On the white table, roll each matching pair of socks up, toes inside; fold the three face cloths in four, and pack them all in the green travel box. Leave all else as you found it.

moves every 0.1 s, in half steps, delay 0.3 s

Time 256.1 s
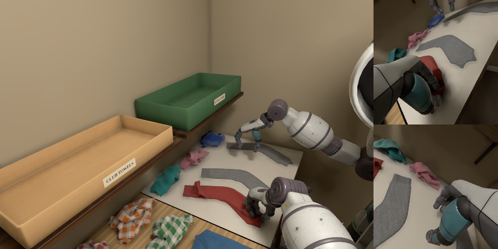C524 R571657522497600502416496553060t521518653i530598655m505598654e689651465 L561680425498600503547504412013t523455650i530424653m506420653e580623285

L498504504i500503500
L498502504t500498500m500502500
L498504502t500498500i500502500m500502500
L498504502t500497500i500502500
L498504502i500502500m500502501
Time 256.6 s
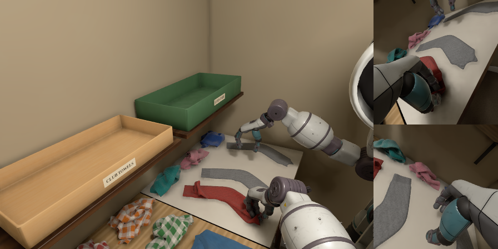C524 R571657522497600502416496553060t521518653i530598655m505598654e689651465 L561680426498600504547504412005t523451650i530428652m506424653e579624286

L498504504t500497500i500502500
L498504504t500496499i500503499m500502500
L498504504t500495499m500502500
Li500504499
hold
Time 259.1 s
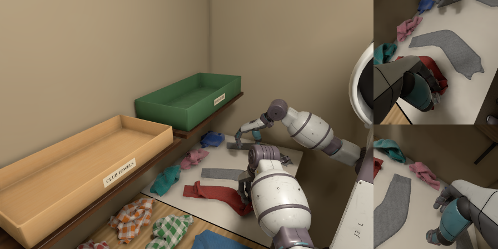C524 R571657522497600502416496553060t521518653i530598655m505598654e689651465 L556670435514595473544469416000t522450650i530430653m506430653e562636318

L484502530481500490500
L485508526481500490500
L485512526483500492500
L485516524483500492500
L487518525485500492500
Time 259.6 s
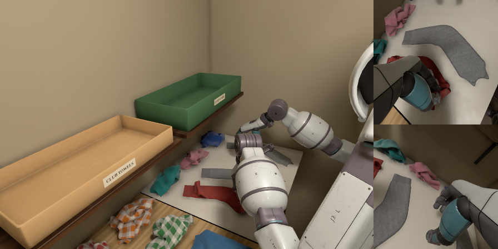C524 R571657522497600502416496553060t521518653i530598655m505598654e689651465 L553670442523587457540452422000t522450650i530430653m506430653e556639337

L490518519489500493500
L492514515493500495500
hold
L500502502498500500500
hold
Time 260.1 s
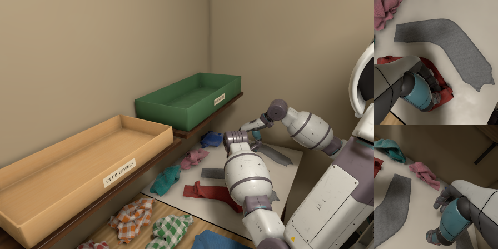C524 R571657522497600502416496553060t521518653i530598655m505598654e689651465 L550674448528579446536439430000t522450650i530430653m506430653e554640349

hold
hold
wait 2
L500502500
hold
hold
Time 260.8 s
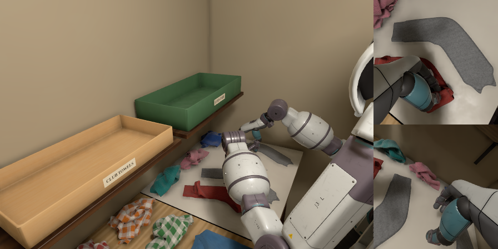C524 R571657522497600502416496553060t521518653i530598655m505598654e689651465 L550674448529578445536438430000t522450650i530430653m506430653e554640349

hold
L498504502
L498506504
L497510506
L497510508502500502500
L495506505t500498500i500502500m500499501
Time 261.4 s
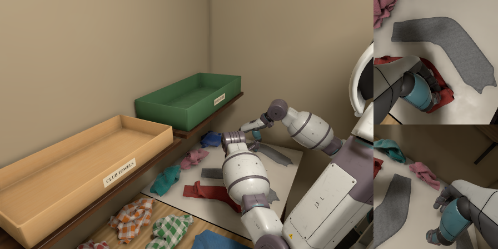C524 R571657522497600502416496553060t521518653i530598655m505598654e689651465 L549675448529578445536438431000t522450650i530430653m506430653e554640349

L495502505t500505502i500497501m500496501
L497500506t499511503i500493502m500493502
L497500506t499510502i500494501m500495501
L498498504t500510501i500493501m499493501
L498498504t500503500i500499500m499496501
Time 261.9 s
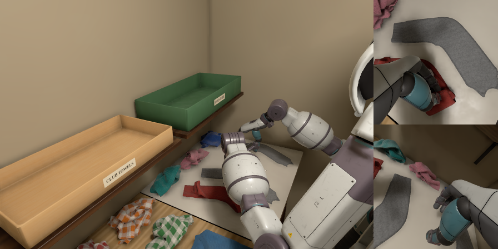C524 R571657521497600502416496553060t521518653i530598655m505598654e689651465 L548676450528579446537439430006t522453652i530428654m506427653e554640350

L498498504t500504500i500496500m499492501
L498498504t500501500i500499500
L498496504t500505500i500495500m500490501
L498496504t500502500i500498500m500493501
L497494506t500505500i500495500m500491501
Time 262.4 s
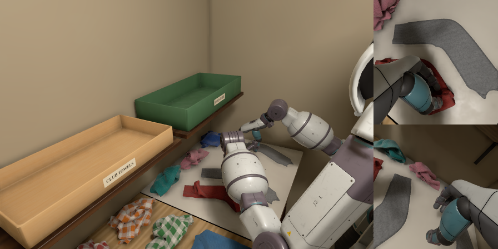C524 R571657521497600502416496553060t521518653i530598655m505598654e689651465 L548676451528579446537439430021t521463653i530421654m505421654e553640352

L497494506t500502500i500498500m500494501
L497488508502500500500t500505500i500495500m501492500
L495482505506500503500t500502500i500498500m501496500
L497474506509500505500t500505500i500495500m501494500
L498474502513500508500t500503500i500497500m500501500
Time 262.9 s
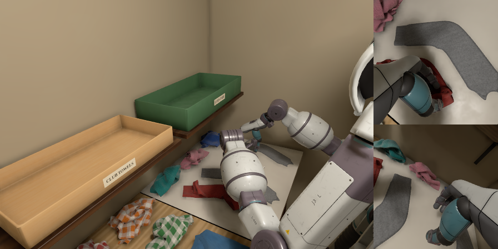C524 R571657522497600502416496553060t521518653i530598655m505598654e689651465 L547674452528579446537439430033t521467653i530417654m506412655e553639353

L502474498517500508500t500506500i500494500m499500500
L505476491521500511500t500503500i500498500m499503500
L510476485525500513500t500506500i500495500m500498500
L511476479530500516500t500502500i500499500m500499500
L513480475532500516500t500505500i500495500m500496500
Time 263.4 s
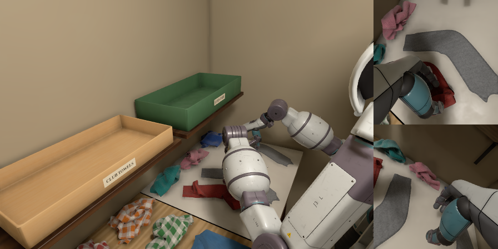C524 R571657522497600502416496553060t521518653i530598655m505598654e689651465 L547668453523587457540451423044t521473653i530410655m506409655e553639347

L513484473532500516500t501501500i500499500m500499500
L515490476532500516500t501505500i500496500m500496500
L515496476530500516500t500505500i500496500m500495500
L513502475530500516500
L513502475530500516500
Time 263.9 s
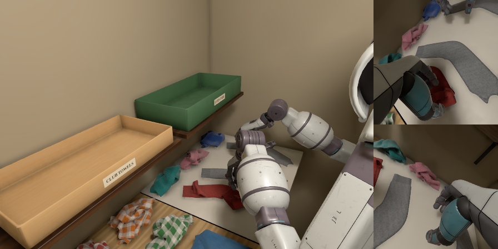C524 R571657521497600502416496553060t521518653i530598655m505598654e689651465 L549663448510598482545479413051t521478653i530406655m506406655e559638326

L515504474530500516500
L515504474528500515500
L511506477525498513500
L508504483519500508500
L505504491509500505500
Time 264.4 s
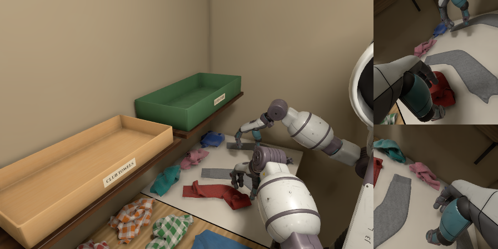C524 R571657521497600502416496553060t521518653i530598655m505598654e689651465 L552664443496600507546508412060t521482653i530402655m506401655e571633303

hold
hold
L498502500508504503500m500501500
L496504496515506506500t500499500i500501500
L495510491523510511500
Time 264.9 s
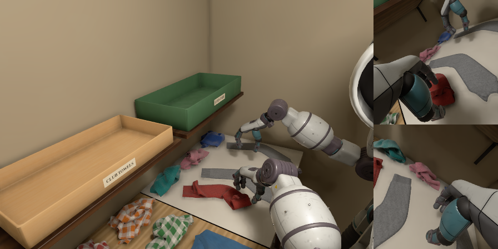C524 R571657522497600502416496553060t521518653i530598655m505598654e689651465 L553664441492598515546518413060t521482653i530402655m506401655e576630296

L493514491529512511500m500502500
L493518491531512514500t500496500i500502500
L493520495529510511500t500499501
L496524498525508511500t500498500
L496526500521506509500t500495500i500504500m500503500
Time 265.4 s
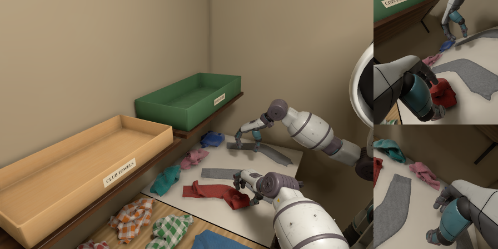C524 R571657521497600502416496553060t521518653i530598655m505598654e689651465 L551666441486593535537538415057t521481653i530403655m506403655e580623285

L498532500519502508500t501500500i499500500m500501500
L498534504517500506500t500497500i500502500m500502500
L500528504511500505500t500500501i500501500m500502500
L497516506t500499500m500501500
L497508506t500495499i500504499m500502499
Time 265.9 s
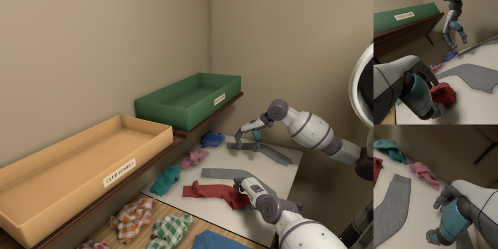C524 R571657521497600502416496553060t521518653i530598655m505598654e689651465 L550673441481583552530555422052t522478653i530406655m506406655e591624282

L497508506t500497500i500503500m500503500
L497506506t499500500i499500500m500501500
L498504504t500498500i500501500m500501500
L500506504t500494499i500504499m500503499
L500508504t500495499m500503499
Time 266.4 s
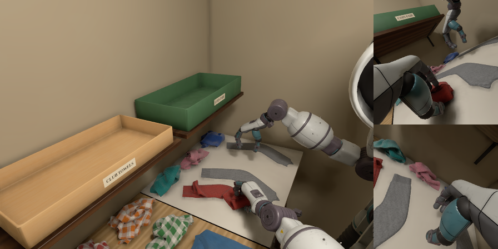C524 R571657522497600502416496553060t521518653i530598655m505598654e689651465 L550675443480582554529557423043t522473653i530410654m506409654e593626284

L497506506t500493499i500505500m500503500
L497502506t500495499i500504500m500503500
L498502504
L498500504t500496500i500504500m500503500
Lm500503500
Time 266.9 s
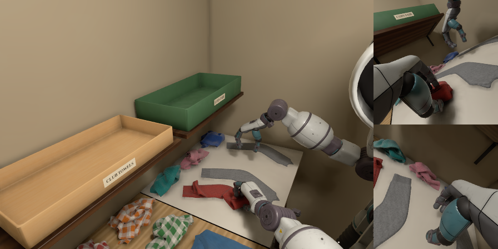C524 R571657522497600502416496553060t521518653i530598655m505598654e689651465 L549677444480582553529557423031t522465652i530415654m506412654e593627285

L500500504t500497500i500503500
Lt500497500i500503500m500503500
Lt500497500i500503500m500503500
Lt500497500i500503500m500503500
L498500500t500496499i500503499m500503499
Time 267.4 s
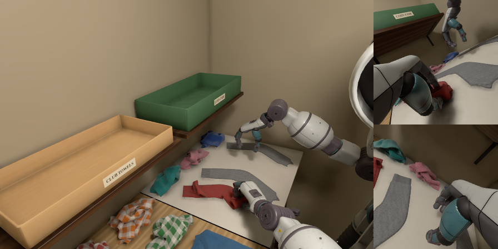C524 R571657522497600502416496553060t521518653i530598655m505598654e689651465 L549677445480582554529557423023t522461652i530419654m506416654e593627286

Li500503499m500503499
Lt500497499i500503499
Li500502500m500502500
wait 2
L500498502496498498500t500498500i500501500m500501500
L500496504491496495500
L497492508481494492500m500501500e456500511
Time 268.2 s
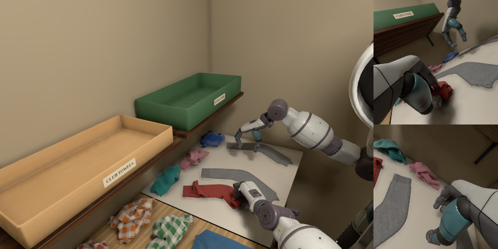C524 R571657522497600502416496553060t521518653i530598655m505598654e689651465 L549677444480582554529557423013t522456651i530425653m506422653e593627286

L497492510473494489500t500498500i500502500m500502500e440500517
L495490511471492489500e434504526
L497490510471492489500t500498500e440506531
L497492510469494486500t500498500i500502500m500502500e445512540
L495490511469494486500e448516548
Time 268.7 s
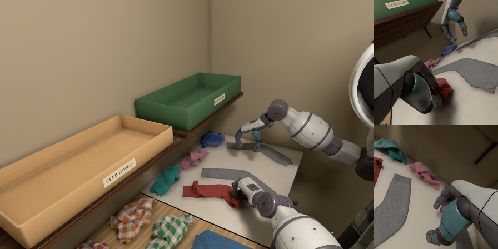C524 R570656522497600502416496553060t521518653i530598655m505598654e689651465 L548675446484591539536542417010t522455651i530426653m506423653e583628290

L497492512469494486500t499500500i500501500m500501500
L495494509472492485500t499501500
L495494511472492485500t500502501i500499501m500500501
L495494511472494485500t500502501
L494496513470494484500t500502501
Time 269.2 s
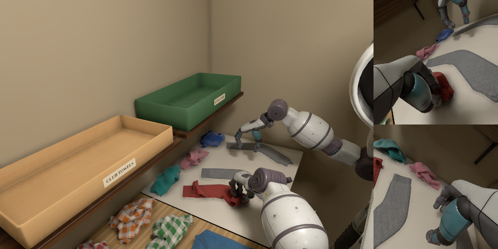C524 R571657522497600502416497553060t521518653i530598655m505598654e689651465 L548674447493599514545515412009t522455652i530427654m506425653e571632302

L492496513470492484500
L492496513472492485500m500501500
L493496511472494483500
L493500511472494483500
L492500513472494483500
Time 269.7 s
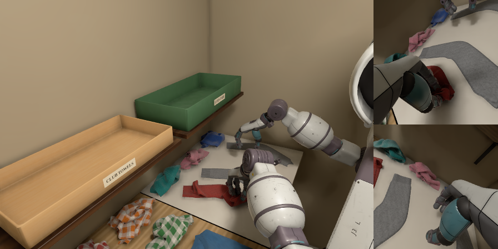C524 R571657522497600502416496553060t521518653i530598655m505598654e689651465 L547673449506599489551487415012t521458653i530425655m506425654e563637320

L492502515472494483500
L490502513474494483500
L490504513474494483500
L490504513474492483500
L490504513472492483500
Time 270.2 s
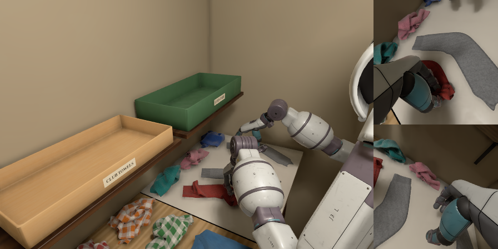C524 R571657522497600502416496553060t521518653i530598655m505598654e689651465 L546673451522592467551460424012t521458653i530426655m506425654e557640338

L492504513474492483500e468490563
L493504511478494483500e460484548
L491504507483496488500e464482532
L496504504491498493500e480490518
L498500502496498498500
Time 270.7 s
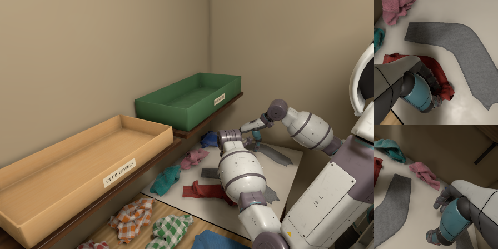C524 R571657522497600502416496553060t521518653i530598655m505598654e689651465 L544673453538578450547437438012t521458653i530426655m506425654e551638354

hold
hold
hold
L500500502504500502500e493494493
L498500504505500505500t500501500e486490486
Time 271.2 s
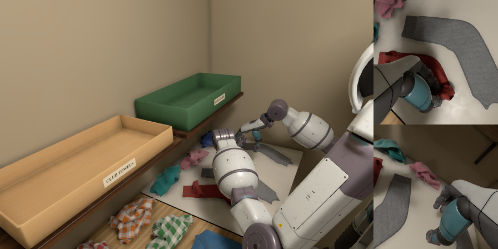C524 R571657521497600502416496553060t521518653i530598655m505598654e689651465 L544674454541574447546433442012t521458653i530426655m506425654e548637356

L495500505509500507500t500504500i500497500m500497500e488492482
L495502505511500507500t500502500i500498500m500498500
L493502507513500508500t500505500i500495500m500495500
L491500509513500510500t500502500i500498500m500498500
L491500509513498510500t500505500i500495500m500495500
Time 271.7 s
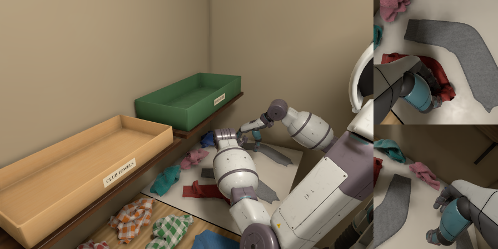C524 R571657521497600502416497553060t521518653i530598655m505598654e689651465 L543674455538579451549438438016t521460653i530424655m506424654e546636353

L491500509513498510500t500502500i500499500m500499500
L491500509511496509500t500505500i500496500m500496500
L491498511511496509500t500501500i500499500m500498500
L488500513511496509500t500505500i500495500m500495500
L486498512511496509500t500501500i500498500m500498500
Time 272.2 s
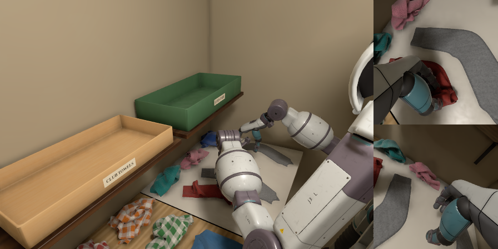C524 R571657522497600502416496553060t521518653i530598655m505598654e689651465 L541674457532586460554449433025t521465653i530420655m506420654e547636349

L486500512511496509500t500505500i500495500m500496500
L487500511511494509500t500501500i500499500m500499500
L485500510511494509500t500505500i500496500m500496500
L485500510511494509500t500501500i500499500m500498500
L482500512511494509500t501505500i500495500m500495500
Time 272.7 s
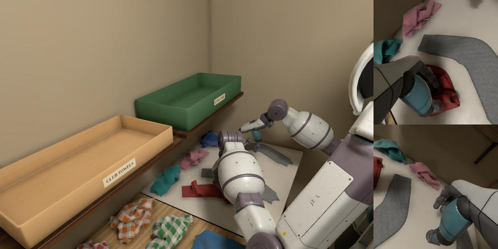C524 R571657522497600502416496553060t521518653i530598655m505598654e689651465 L537674461526592470560460431035t521470653i530414655m506414654e548637347

L482502512509494509500t501501500i500498500m500499500
L485500510509496509500t500504500i500495500m500496500
L491502509507496507500t500506500i500494500m500494500
L496502504t500509500i500491500m500491500
hold
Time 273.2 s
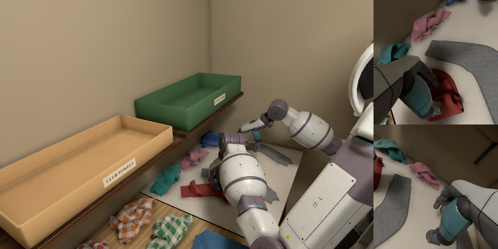C524 R571657522497600502416496553060t521518653i530598655m505598654e689651465 L533675464520596479567471431042t521473653i530410655m506411654e550637345

hold
Li500499500
hold
L502494500502500502500
L504484500505500507500
L506472499511500511500
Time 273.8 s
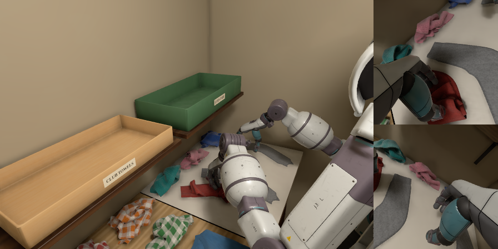C524 R571657522497600502416496553060t521518653i530598655m505598654e689651465 L532675465519596481568473432060t521482653i530402655m506402654e550637345

L509464495516500516500
L513462491520500518500t500501500i500499500
L516468488522502521500
L520476482522504521500m500499500
L525482479522508521500
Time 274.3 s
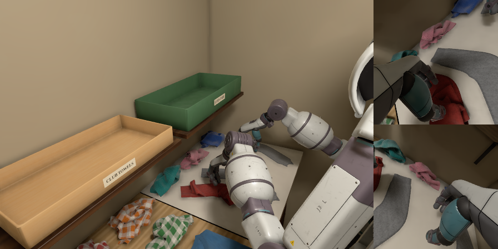C524 R571657522497600502416496553060t521518653i530598655m505598654e689651465 L533668465509599491570487430060t521482653i530402655m506402654e552637339

L527486475524508521500t500501500i500499500m500498500
L529488473524508521500
L530494471524506521500t500502500i500499500e536486420
L530500471524504521500i500499500
L528508471524502521500i500499500m500499500
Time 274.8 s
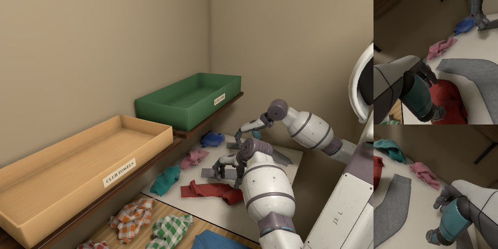C524 R571657522497600502416496553060t521518653i530598655m505598654e689651465 L538663460491599510566514426063t521483653i530401655m506400654e559636321

L528512471524500521500i500499500
L523514473522500519500
L519514476518500514500
L510512485511500509500
L505508493
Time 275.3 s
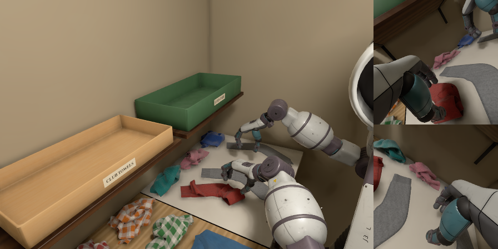C524 R571657521497600502416496553060t521518653i530598655m505598654e689651465 L544664454474592530560539430065t521485653i530399655m506399654e572633303

hold
hold
hold
L500508500500506500500
L498514500500512500500
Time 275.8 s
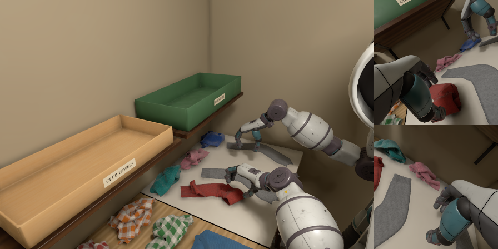C524 R571657522497600502416496553060t521518653i530598655m505598654e689651465 L546665452471589534558545432065t521485653i530399655m506399654e577633299

L494524501500516500500
L494528503502518500500t500499500
L492532503502514500500i500501500m500501500
L493528505t500498500i500502500m500502500e482492500
L495524507500502500500i500501500m500501500e491500507
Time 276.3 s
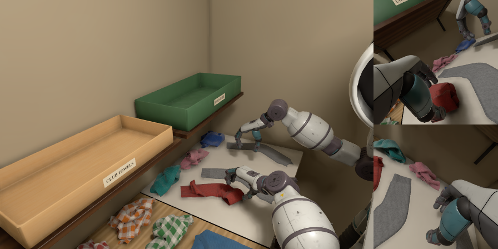C524 R571657522497600502416496553060t521518653i530598655m505598654e689651465 L545669452474589537551545427065t521485653i530399655m506399654e572630297

L497518508t500495500i500503500m500501500e499504508
L497514506t500497500m500503500e503506506
L498508504t500496500i500505500m500505500e502504504
L498504502t500497500i500505500m500505500e502502502
L498506502t500497500i500505500m500505500e504502502
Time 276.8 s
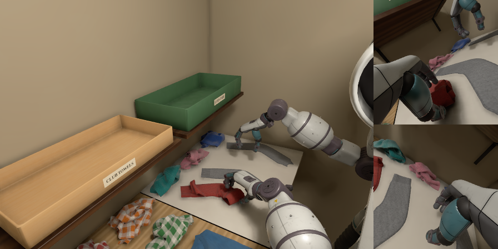C524 R571657522497600502416497553060t521518653i530598655m505598654e689651465 L544675454475589538548546425059t521481653i530402655m506401654e571629298

L498506502t500497500i500504500m500505500e504504502
L498506504t500497500i500505500m500505500
Lt500497500m500504500
L498504504t500498501i500504500m500504500
L498506504502500502500t500498501i500503500m500504500
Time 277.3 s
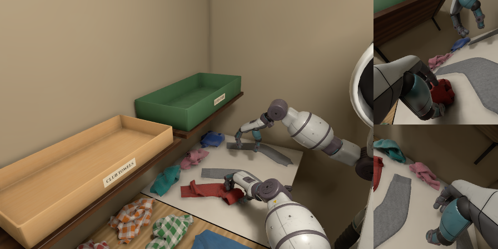C524 R571657521497600502416497553060t521518653i530598655m505598654e689651465 L544676454475589538548545425046t522475653i530409655m506409654e571630299

Lt500498500i500504500m500504500
L500506502502500500500t500497500i500504500m500504500
L498506502502500500500t500497500i500505500m500504500
Lm500504500
Lt500497500
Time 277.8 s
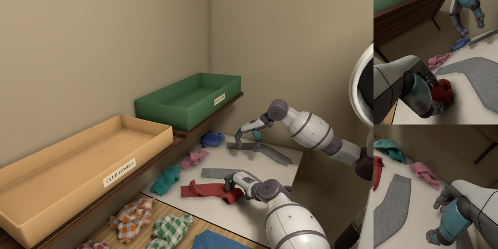C524 R571657521497600502416496553060t521518653i530598655m505598654e689651465 L543676455475589539548546426035t522470653i530415655m506415654e571630299

L500502502t500501500m500501500
L500502502t500497499i500504499m500501499
Lt500494499i500506499m500502499
Lt500492499i500506499
L500500502i500504499m500502500
Lt500496499i500503499m500503500
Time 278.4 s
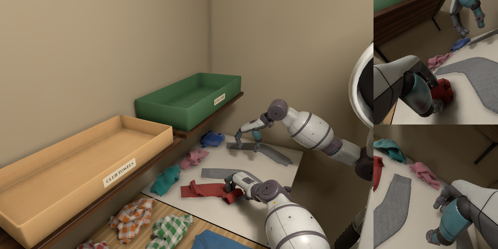C524 R571657522497600502416496553060t521518653i530598655m505598654e689651465 L543677455474588539548547426026t522466652i530420654m506419654e572631299

Lt500497499i500503499
L498500500
Lt500498500i500502500m500502500
hold
Lt500498500i500502500
Lt500498500m500502500
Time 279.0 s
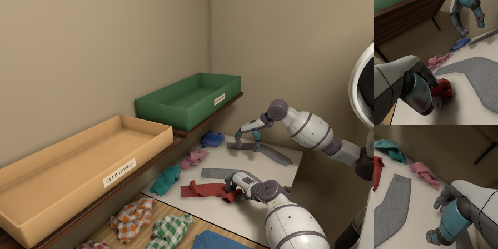C524 R571657522497600502416496553060t521518653i530598655m505598654e689651465 L543677455474588539548547426013t522458651i530427653m506423653e572631299

Lt500497500i500503500
Lm500502500
Lt500497500i500503500m500502500
Lt500496499i500503499
L500500502i500504499m500503499
L500498504496498498500t500496499
L497496506491494493500
L495492507483492488500t500496499
L495492507478490485500i500504499
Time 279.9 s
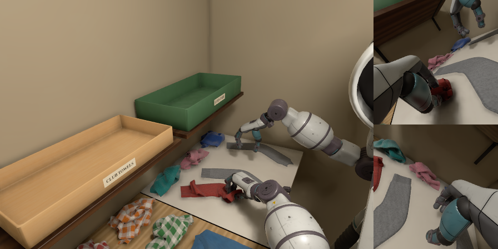C524 R571657521497600502416496553060t521518653i530598655m505598654e689651465 L543677456475589538549546426007t522456652i530429654m506427653e571631300

L493490509474488483500
L495490509474488481500
L493490511474488479500t500495499m500502500e461510558
L493492511476488479500
L491492511476488479500
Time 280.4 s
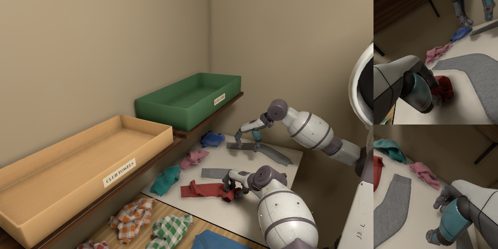C524 R571657522497600502416496553060t521518653i530598655m505598654e689651465 L542675457484597520560526424007t522456652i530430654m506428653e563633310

L493496509476488479500t500494499i499504499m500502500
L491492509478486479500
L491492511478486479500
L489494511478486479500t501493498i500505499m500502499
L489498511479486477500m500503499
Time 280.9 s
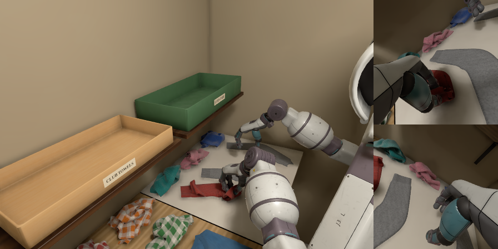C524 R571657522497600502416496553060t521518653i530598655m505598654e689651465 L541674458501600500570499429006t522456653i529430654m506429654e557636325

L489498511481486478500
L486498512481486478500
L486500512481486478500t501492498
L486500512483486476500i500505499e483502558
L485502510483486476500e486500553
